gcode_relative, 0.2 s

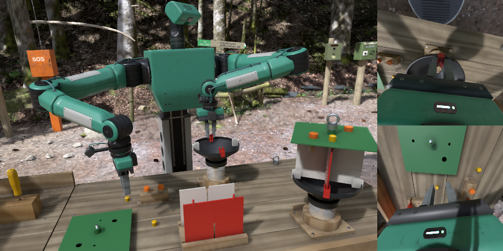R 574 -349 932, 0 1 -100, -99 -11 0, 29. L 351 46 988, 0 1 -100, 14 99 1, 15. Base. Camera 1353 -361 1368, -91 28 -29, 30 95 -4

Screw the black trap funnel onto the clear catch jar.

T2 G91 G1 X-0.5 Y-0.3 Z-1.2 A0.0 B0.0 C0.0 S0.4
